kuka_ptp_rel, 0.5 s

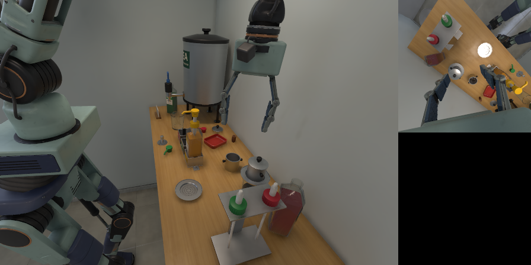R joints 5 28 -8 84 4 68 -80, 554 -101 303, -1 0 -100, -91 41 1, 88. Torso joints 409. Base. Camera 380 -491 510, 13 85 -52, 99 -13 4

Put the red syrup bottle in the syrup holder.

PTP_REL {A1 10.24, A2 16.26, A3 8.96, A4 -23.32, A5 -5.24, A6 6.99, A7 -43.89}
GRIP(52.9)
